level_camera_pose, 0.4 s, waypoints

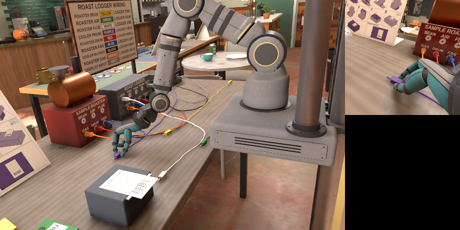R -214 436 786, -25 82 -51, -90 0 43, 5, tips 13 26 104, 13 50 106, 5 36 62. Base. Camera 448, -3 37 93, 100 8 0
R447609447475582449410500543005t500500500i500500500m500500500 B500500500

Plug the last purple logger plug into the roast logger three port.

R447601447475582449410500543001t501506498i502494497m500500497
